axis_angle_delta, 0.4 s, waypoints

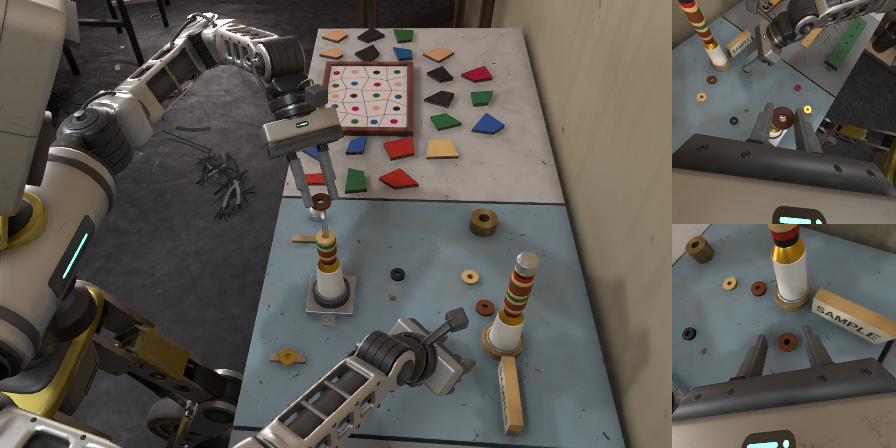R 623 39 48, 49 51 -71, 72 -70 0, 48. L 410 170 246, 32 -63 -71, -89 -45 0, 29. Base. Camera 535 -427 848, -12 66 -74, 99 11 -5

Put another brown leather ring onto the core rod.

right position: 0.0 0.0 0.0; rotation: -0.53 -0.84 0.15 0.1
left position: 0.4 -0.8 -0.6; rotation: -0.32 -0.56 0.76 0.1; gripper: 0.0
base: 0.0 0.0 0.0
